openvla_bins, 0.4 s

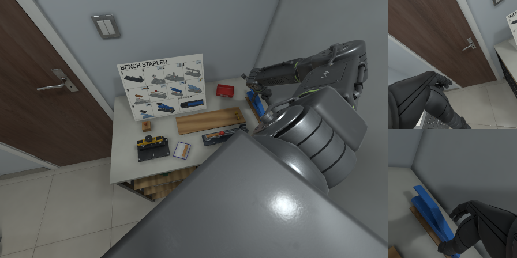R 344 -162 815, 0 52 85, 91 -36 22, 53, tips 13 6 105, 20 72 105, 5 73 105, -8 34 55, -18 33 50. L -527 143 232, 0 53 85, 68 62 -38, 81, tips 13 10 103, 18 -89 104, 3 -90 105, -11 -90 102, -24 -88 86. Base. Camera 720, 0 -52 -85

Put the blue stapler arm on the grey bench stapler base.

141 127 147 128 140 148 169 128 128 128 128 128 128 128 128 128 128 128 128 128 128 128 128 128 128 128 128 128 255 128 128 128 128 128 128 128 128 128 128 128 128 128 128 128 128 128 128
